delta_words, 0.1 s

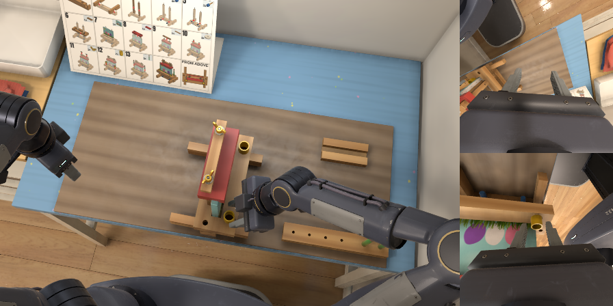R 0 1016 231, -50 86 -2, 5 0 -100, 38. L -344 857 297, 0 100 -1, -77 0 64, 60. Base. Camera 1166, -1 94 35, 100 1 0

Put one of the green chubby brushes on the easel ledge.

R right 37 up 11 cw 5 tipright 7 L near 1 tipaway 0 B500500500
